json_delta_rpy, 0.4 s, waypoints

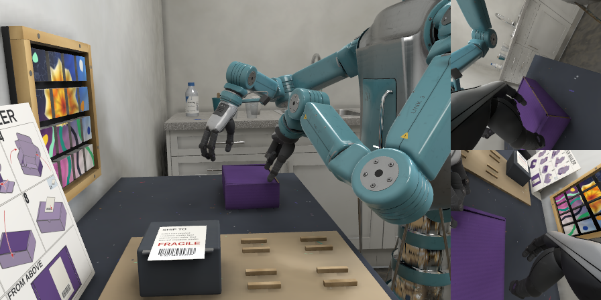R 507 -156 124, 4 -29 -96, 66 72 -19, 52, tips 15 14 124, 21 80 125, 4 81 125. L 379 -44 95, 43 -10 -90, -1 99 -11, 45, tips 15 -6 125, 16 -89 125, 6 -43 74. Base. Camera 468 878 322, 2 -98 -18, -100 -2 -2

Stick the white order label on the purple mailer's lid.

{"right": {"position": {"x": 21.4, "y": -0.3, "z": 2.2}, "rotation": {"roll": 5.7, "pitch": 1.8, "yaw": 11.8}, "grip": 0.42, "thumb": {"thumb_x": 0.3, "thumb_y": 5.7, "thumb_z": 0.0}, "index": {"index_x": -0.1, "index_y": -5.9, "index_z": 0.0}, "middle": {"middle_x": -0.3, "middle_y": -7.0, "middle_z": 0.0}}, "left": {"position": {"x": 71.5, "y": 26.1, "z": 17.1}, "rotation": {"roll": 1.9, "pitch": -18.0, "yaw": -2.6}, "grip": 0.25, "thumb": {"thumb_x": 0.0, "thumb_y": -12.6, "thumb_z": 0.1}, "index": {"index_x": 0.0, "index_y": 14.2, "index_z": 0.1}, "middle": {"middle_x": 0.4, "middle_y": 0.2, "middle_z": 0.0}}, "base": {"forward": 0.1, "left": -0.2, "turn_left": 0.0}}
